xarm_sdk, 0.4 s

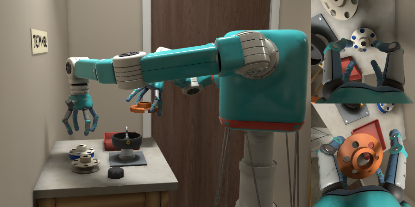R 429 -29 148, 31 34 -89, 74 -68 0, 102, tips 0 -59 123, 76 0 122, 0 56 123, -75 0 122. L 587 186 97, -1 0 -100, 64 77 -1, 63, tips 0 38 123, 38 0 123, 0 -38 123, -38 0 123. Base. Camera 19 1260 388, 27 -95 -16, -96 -27 0
right.set_servo_cartesian([429.5, -29.3, 148.0, -180.0, -27.1, 47.5])
right.set_gripper_position(691)
right.move_thumb(0.0, -59.4, 123.5)
right.move_index(76.2, 0.0, 121.8)
right.move_middle(0.0, 56.5, 123.4)
right.move_ring(-75.4, 0.0, 121.8)
left.set_servo_cartesian([586.7, 186.0, 97.3, -179.7, -0.3, 140.4])
left.set_gripper_position(425)
left.move_thumb(0.0, 38.1, 122.7)
left.move_index(38.5, 0.0, 122.7)
left.move_middle(0.0, -38.3, 123.0)
left.move_ring(-38.1, 0.0, 122.7)
base.move(0.0, 0.0, 0.0)

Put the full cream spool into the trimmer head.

right.set_servo_cartesian([429.5, -29.3, 148.1, -180.0, -27.1, 47.5])
right.set_gripper_position(591)
right.move_thumb(0.0, -38.3, 123.6)
right.move_index(76.1, 0.0, 121.8)
right.move_middle(0.0, 26.8, 120.5)
right.move_ring(-75.5, 0.0, 121.7)
left.set_servo_cartesian([587.8, 185.3, 92.7, -179.7, -0.2, 140.4])
left.set_gripper_position(419)
left.move_thumb(0.0, 36.2, 122.7)
left.move_index(36.0, 0.0, 122.7)
left.move_middle(0.0, -35.9, 123.0)
left.move_ring(-36.3, 0.0, 122.7)
base.move(0.1, 0.0, 0.0)
